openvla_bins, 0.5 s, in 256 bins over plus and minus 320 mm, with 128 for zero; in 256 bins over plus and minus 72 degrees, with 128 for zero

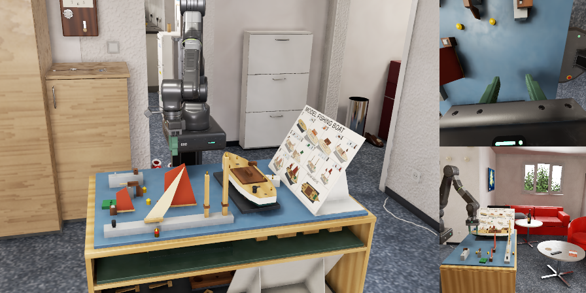R -172 12 1553, -1 95 32, -28 -31 91, 49. Base. Camera 713, 3 -94 -35

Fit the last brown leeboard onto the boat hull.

79 137 130 127 130 128 114 128 128 128
